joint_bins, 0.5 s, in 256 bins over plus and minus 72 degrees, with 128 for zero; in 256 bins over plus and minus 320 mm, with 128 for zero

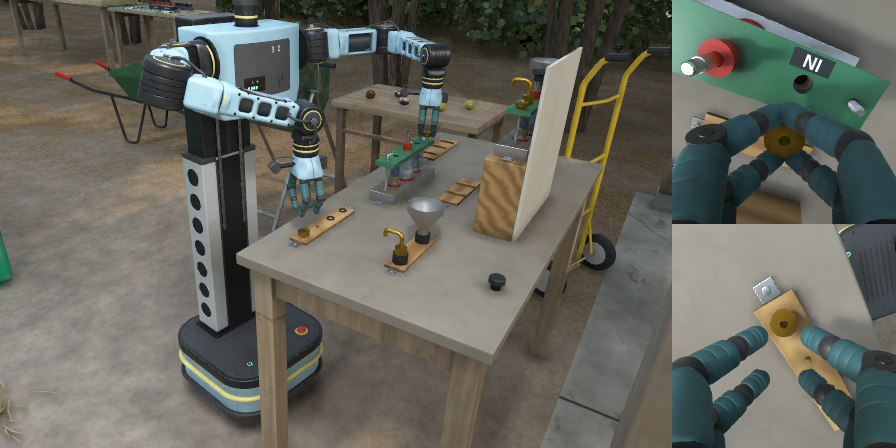R joints 98 44 -111 114 89 -73 -90, 419 -146 929, 0 0 -100, -93 36 0, 22, tips 19 -19 131, 19 19 131, -19 19 131, -19 -19 131. L joints 98 81 -98 112 -89 89 150, 421 372 1003, 1 -1 -100, -49 87 -1, 0, tips 20 3 130, 19 -5 130, -19 -7 130, -19 8 130. Torso joints 733. Base. Camera 1237 -983 1481, -58 68 -46, 75 66 3

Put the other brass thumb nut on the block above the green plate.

128 128 128 128 128 128 128 49 128 128 128 128 128 128 128 128 128 128 128 128 127 143 131 132 127 130 122 0 128 128 128 128 128 128 128 128 128 128 128 128 128 128 128 128
